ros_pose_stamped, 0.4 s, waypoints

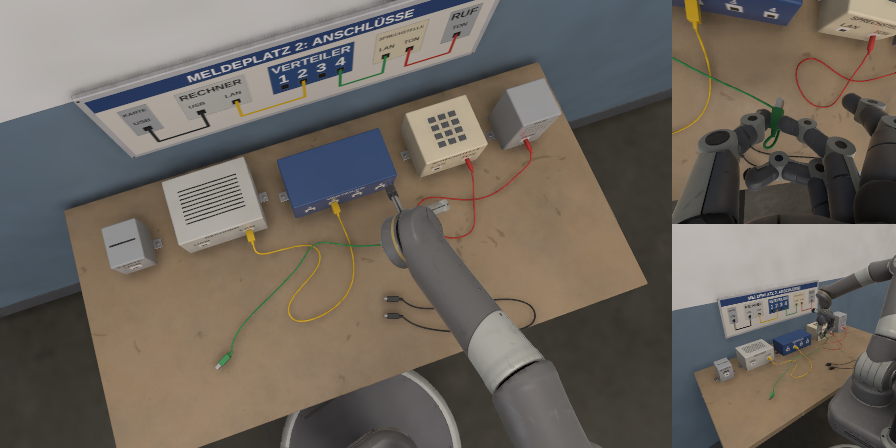R 449 -351 984, 11 -27 -96, -23 -94 24, 6, tips 0 -27 181, 30 78 177, 0 2 170, -30 -25 119. Base. Camera 346 -74 2025, 20 -14 -97, -56 -83 1
pose: {position: {x: 0.4487, y: -0.3508, z: 0.9844}, orientation: {x: 0.984, y: -0.107, z: 0.070, w: 0.128}}
gripper: {position: 0.0058}
thumb: {thumb_x: 0.0000, thumb_y: -0.0267, thumb_z: 0.1811}
index: {index_x: 0.0303, index_y: 0.0777, index_z: 0.1773}
middle: {middle_x: 0.0000, middle_y: 0.0024, middle_z: 0.1703}
ring: {ring_x: -0.0303, ring_y: -0.0251, ring_z: 0.1195}
base: {forward: 0.0000, left: 0.0000, turn_left: 0.000}

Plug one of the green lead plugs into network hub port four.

pose: {position: {x: 0.4477, y: -0.3494, z: 0.9838}, orientation: {x: 0.937, y: -0.025, z: 0.099, w: 0.335}}
gripper: {position: 0.0000}
thumb: {thumb_x: 0.0000, thumb_y: -0.0163, thumb_z: 0.1785}
index: {index_x: 0.0303, index_y: 0.0780, index_z: 0.1773}
middle: {middle_x: 0.0000, middle_y: -0.0103, middle_z: 0.1629}
ring: {ring_x: -0.0303, ring_y: -0.0248, ring_z: 0.1200}
